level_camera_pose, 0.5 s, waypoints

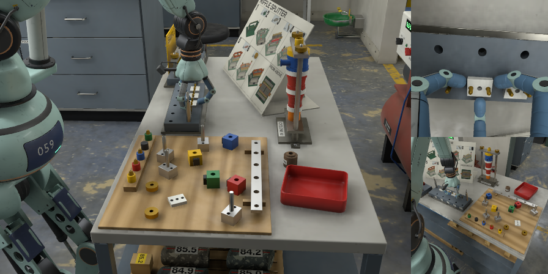R -57 599 1298, -1 100 0, 50 0 87, 39, tips 0 -30 133, 26 17 133, -18 11 130. Base. Camera 634, -1 48 88, 100 3 0
R486650575499600500550500587039t500500500i500500500m500500500 B500500500

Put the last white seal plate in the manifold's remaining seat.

R486648575499600500550501587045t500499499i501499500m493504503
